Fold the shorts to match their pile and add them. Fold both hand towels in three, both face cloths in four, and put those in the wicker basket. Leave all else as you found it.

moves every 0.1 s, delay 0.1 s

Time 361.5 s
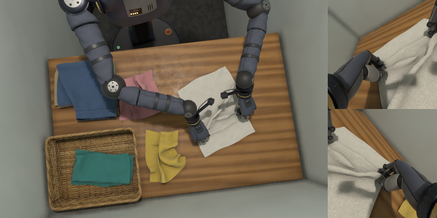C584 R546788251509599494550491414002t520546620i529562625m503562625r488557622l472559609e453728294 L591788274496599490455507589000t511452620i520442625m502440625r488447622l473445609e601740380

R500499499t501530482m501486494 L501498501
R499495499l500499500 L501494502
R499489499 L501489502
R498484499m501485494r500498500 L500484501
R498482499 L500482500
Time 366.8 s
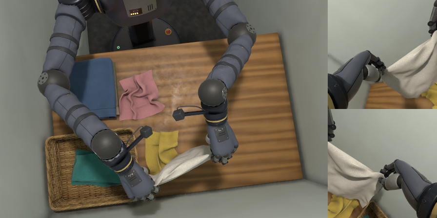C584 R491688211522594473549466420000t518548621i524565627m504561627r488552622l473554609e413688288 L539688234504592461467537587000t511452620i520442625m502440626r488448621l473446609e568696331

hold
hold
hold
hold
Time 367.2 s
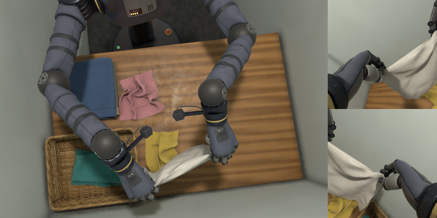C584 R491688211522594473549466420000t518548621i524565627m504561627r488552622l473554609e413688288 L539688234504592462467537587000t511452620i520442625m502440626r488448621l473446609e568696331

hold
hold
hold
hold
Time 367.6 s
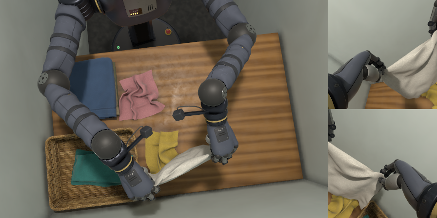C584 R491688211522594474549466420000t518548621i524565627m504561627r488552622l473554609e413688288 L539688234504592462467537587000t511452620i520442625m502440626r488448621l473446609e568696331

hold
hold
hold
hold
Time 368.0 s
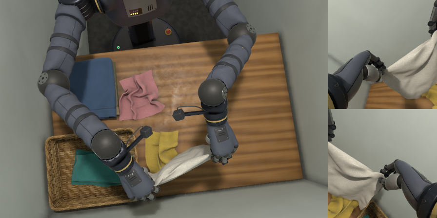C584 R491688211522594473549466420000t518548621i524565627m504561627r488552622l473554609e413688288 L539688234504592462467537587000t511452620i520442625m502440626r488448621l473446609e568696331

hold
hold
hold
hold
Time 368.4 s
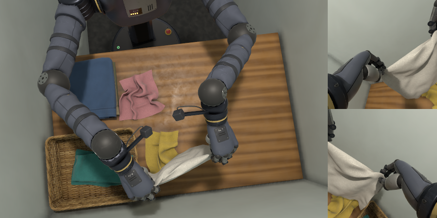C584 R491688211522594473549466420000t518548621i524565627m504561627r488552622l473554609e413688288 L539688234504592462467537587000t511452620i520442625m502440626r488448621l473446609e568696331

hold
hold
Re503507498
Re506515497
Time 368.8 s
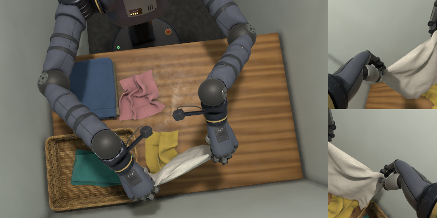C584 R491688211522594473549466420000t518548621i524565627m504561627r488552622l473554609e413688288 L539688234504592462467537587000t511452620i520442625m502440626r488448621l473446609e568696331

Re510520496
R501500500e513519496
Re514519497
Re515519498
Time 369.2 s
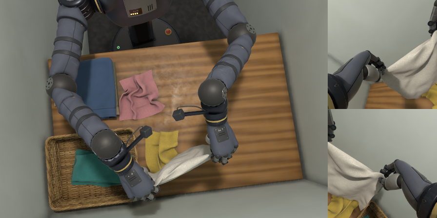C584 R491688211522594473549466420000t518548621i524565627m504561627r488552622l473554609e418695287 L539688234504592462467537587000t511452620i520442625m502440626r488448621l473446609e568696331

Re517517498
Re518515499
Re518514500
Re518514501
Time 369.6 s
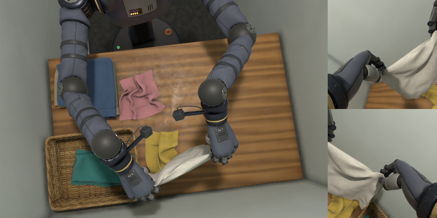C584 R492688211522594474549466420000t518548621i524565627m504561627r488552622l473554609e425702286 L539688234504592461467537587000t511452620i520442625m502440626r488448621l473446609e568696331

Re520514501 L500499500
Re520512502
hold
hold
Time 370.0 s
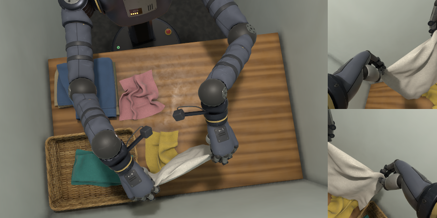C584 R491688211522594473549466420000t518548621i524565627m504561627r487552622l473554609e432707286 L539688234504592462467537587000t511452620i520442625m502440626r488448621l473446609e568696331

hold
hold
hold
hold
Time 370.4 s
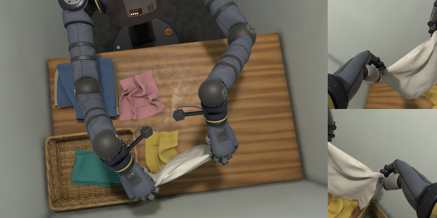C584 R491688211522594473549466420000t518548621i524565627m504561627r488552622l473554609e434708286 L539688234504592462467537587000t511452620i520442625m502440626r488448621l473446609e567696331

B500500498
B500500490
B500500475
R497500500 L497499500 B500500458
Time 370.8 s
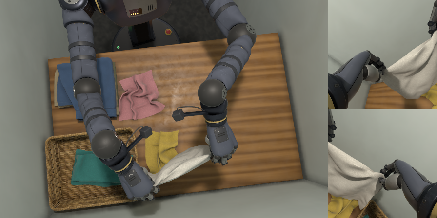C584 R490688211521594473548466419000t518548621i524565627m504561627r487552622l473554609e433708287 L538688233503592461468537587000t511452620i520442625m502440626r488448621l473446609e567696330

R495500500 Li500525488 B500500445
R495500500 L495499499 B500500436
B500500430
L500500501500501500500 B500500429
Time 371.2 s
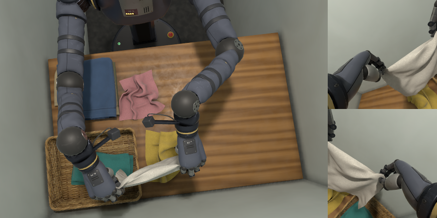C584 R460688210517594470536466413000t518548621i524565627m504561627r487553622l473554609e415708294 L511688224497592462481537591000t512452620i520442625m502441626r488448621l473446609e554696316

R500499501 B500500431
B500500437
Rm501482491 B500500447
Lt509468480 B500500460
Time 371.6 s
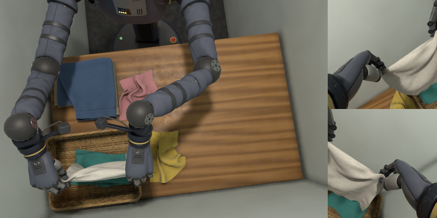C584 R420688216511594467517466408000t517548621i524565627m504562627r487553622l473554609e394708307 L473688220489592463501537593000t512452620i520442625m502441626r488448621l473446609e535696300

R503499500 L503499500 B500500475
R504499500 B500500490
R505499499 L504499500m502515493
L503500500
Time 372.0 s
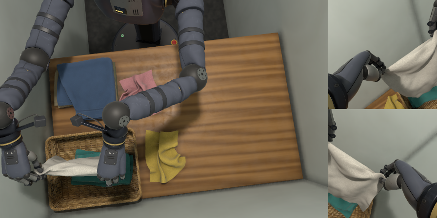C584 R405688221508594466509466407000t517548621i524565627m503562627r487553622l473554609e386708314 L458688220486592464509537592000t512452620i520442626m502440626r488448621l473446609e526696295

Li499525488
hold
hold
hold
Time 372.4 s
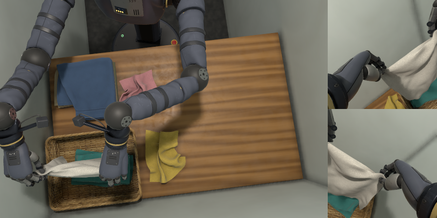C584 R406688220508594467509466406000t517548621i524565627m503562627r487553622l473554609e387707314 L459688220486592464509537592000t512452620i522442625m502440626r488448621l473446609e527696295

hold
hold
hold
hold
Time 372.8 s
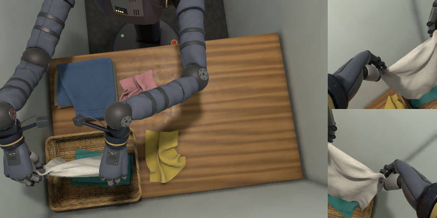C584 R406688220508594467510466406000t517548621i524565627m503562627r487553622l473554609e387707314 L459688220486592464509537592000t513452620i523443625m502440626r488448621l473446609e527696295

hold
hold
hold
hold
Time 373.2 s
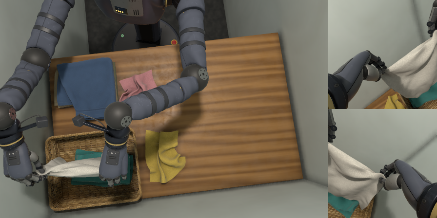C584 R406688220508594467509466406000t517548621i524565627m503562627r487553622l473554609e387707314 L459688220486592464509537592000t513452620i523443625m502440626r488448621l473446609e527696295

hold
hold
hold
hold
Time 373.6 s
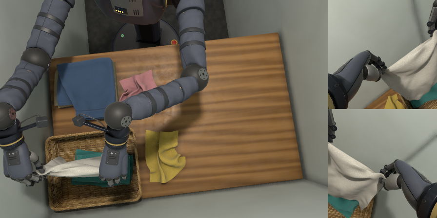C584 R406688220508594467509466406000t517548621i524565627m503562627r487553622l473554609e387707314 L459688220486592464509537592000t513452620i523443625m502440626r488448621l473446609e527696295

hold
hold
hold
hold
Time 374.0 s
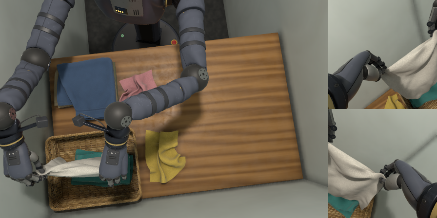C584 R406688220508594467509466406000t517548621i524565627m503562627r487553622l473554609e387707314 L459688220486592464509537592000t513452621i523443625m502440626r488448621l473446609e527696295

hold
hold
hold
hold
hold
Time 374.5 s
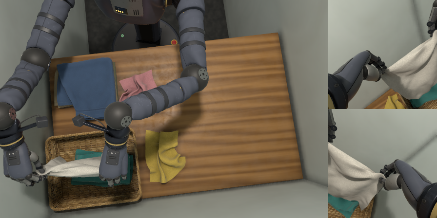C584 R406688220508594467509466406000t517548621i524565627m503562627r487553622l473554609e387707314 L459688220486592464509537592000t513452621i523443625m502440626r488448621l473446609e527696295

hold
hold
hold
hold
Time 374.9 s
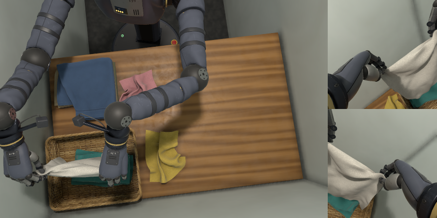C584 R406688220508594467509466406000t517548621i524565627m503562627r487553622l473554609e387707314 L459688220486592464509537592000t513452621i523443625m502440626r488448621l473446609e527696295

R500504501501500500500 L500503501501500500500
R499510502 L499507501
R499517502502500500500 L499512502502500500500
R498521502503501500500 L499515502503500500500
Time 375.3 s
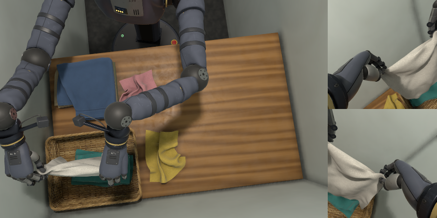C584 R406690221508594467510467406000t517548621i524565627m503562627r487553622l473554609e387709314 L459689220486593465509537593000t513452621i523443625m502440626r488448621l473446609e527697295

R498522502504501500500 L499516502504500500500
R498522503504500500500 L499516502504500499500
R499523503503500500500 L499516503503500499500
R499523503503500500500 L498516503503500500500
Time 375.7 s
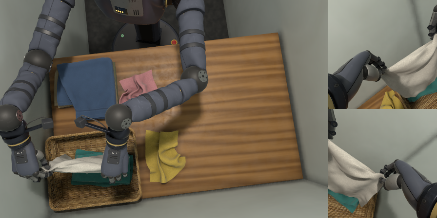C584 R405699222508596472509472405000t517548621i524565627m503562627r487553622l473554609e385715315 L458696221487594470509532594000t513452621i523443625m502440626r488448621l473446609e527700295

R498523503504500501500 L499517502503500500500
R498523503504500501500 L499517502504501500500
R499522503503501500500 L499516502504500499500
R499523503503501500500i495469487 L499516502503500499500
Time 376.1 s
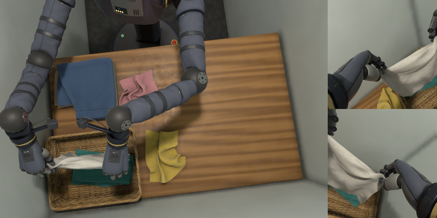C584 R405710223507597477509476403000t517548621i524564627m503562627r487553622l473554609e384721316 L458704222487596474510527596000t513452621i523443625m502440626r488448621l473446609e527704295

R498522503504500500500 L499516503503500500500
R498522502504500500500 L499515503503500500500
R498518502 L500513502503500500500
R499513502502501500500 L500509501
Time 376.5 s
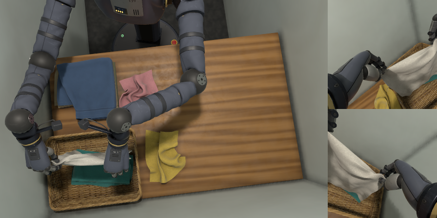C584 R404719225507598482509481402000t517548621i524564627m502562627r487553622l473554609e383726317 L457711224487597479510523597000t513452621i523443625m502440626r488448621l473446609e527707295

R499506501 L500504501
hold
R500500500500500501500
hold
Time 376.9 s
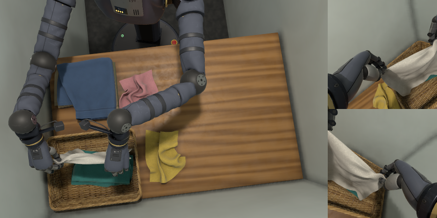C584 R404723225507598483508483402000t517548621i524564627m502562627r487553622l473554609e383728318 L457713224487597480510521597000t513452621i523443625m502440626r488448621l473446609e527709295

hold
hold
hold
hold
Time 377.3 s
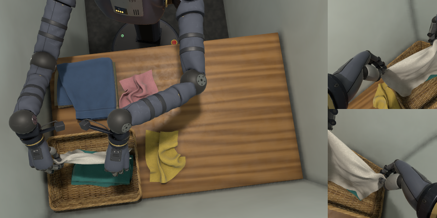C584 R404723225507598483509483402000t517548621i524564627m502562627r487553622l473554609e383728318 L457713224487597480510521597000t513452621i523443625m502440626r488448621l473446609e527709295

hold
hold
hold
hold
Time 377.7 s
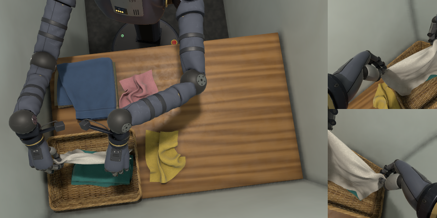C584 R404723225507598483509483402000t517548621i524564627m502562627r487553622l473554609e383728318 L457713224487597480510521597000t513452621i523443625m502440626r488448621l473446609e527709295

hold
hold
hold
hold
R499500498499500500500 L499500496
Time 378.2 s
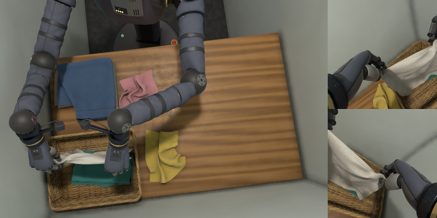C584 R404723225507598483509483402000t517548621i524564627m502562627r487553622l473554609e383728318 L457713224487597480510521597000t513452621i523443625m502440626r488448621l473446609e527709295

R498501495 L499501492499500500500
R497503490498500500500 L498503488498500500500
R498505486498500500500 L498504485497500500500e497498500
R498507485497500500500 L499507484497500500500
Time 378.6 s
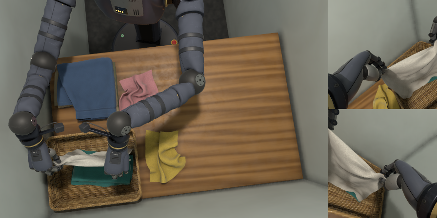C584 R403723222507598481509481402000t517548621i524564627m502562627r487553622l473554609e384728318 L456714221487597479510522597000t513452621i523443625m502440626r488448621l473446609e526709294

R499508486496501500500 L499508485496500500500
R499511487495501500500 L499511486496500500500
R499513488496501500500 L500513487496500501500
R499513489496501500500 L500515488497500501500
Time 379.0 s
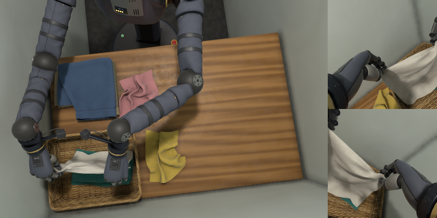C584 R403727216507597476508476403000t517548621i524564627m502562627r487553622l473554609e385729317 L456717214487596474510527596000t513452621i523443625m502440626r488448621l473446609e524710294

R500513489496501500500 L501515488497500500500
R500513489497501500500 L501514489497500500500
R499513489497500500500 L501514489497500501500
R499513489497500500500 L500514489497500501500
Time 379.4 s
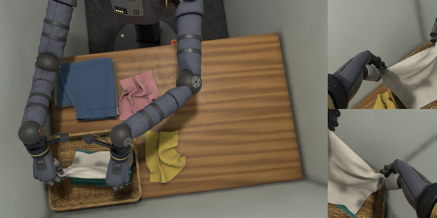C584 R403733211507596471507471405000t516548621i524564627m502562627r487553622l473554609e387731317 L456724209487594470510531594000t513452621i523443625m502440626r488448621l473446609e524713295

R499513489497501500500 L500515489497500500500
R499512489497501501500 L500515489497500500500
R500512489497501501500l500499500 L500514489497500500500
R499511489496501500500 L501514489497500500500
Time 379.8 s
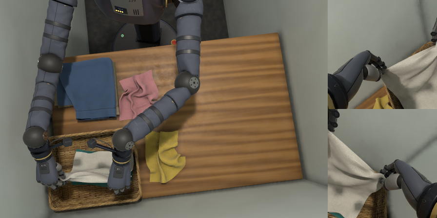C584 R402738206506594467507467406000t516548621i524564627m502562627r487553622l473554609e389732317 L455730203486593466510535593000t513452621i523443625m502440626r488448621l473446609e523717295

R499511489495501500500 L501514489497500501500
R499511489494501500500 L500514488496500501500
R500511489494502500500 L500514488495500500500
R500511489494502500500 L500514489495500500500
